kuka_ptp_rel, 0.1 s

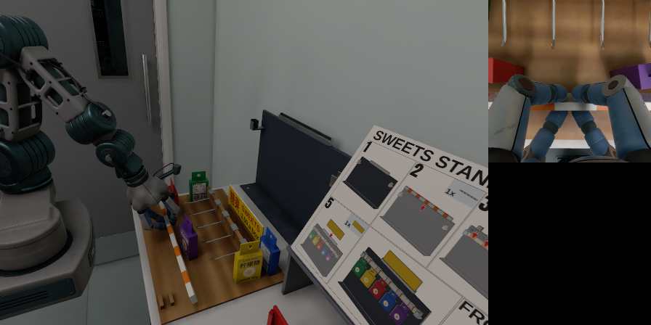R joints -95 129 6 141 -13 13 107, 366 38 893, 40 -1 -92, -66 -70 -28, 16, tips 0 -18 154, 17 0 155, 0 17 155, -17 0 154. Torso joints 581. Base. Camera 247 -620 1400, 43 79 -43, 89 -45 7

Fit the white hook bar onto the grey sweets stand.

PTP_REL {A1 -0.29, A2 0.21, A3 -2.49, A4 -0.76, A5 -0.11, A6 3.14, A7 0.73}
GRIP(1.4)
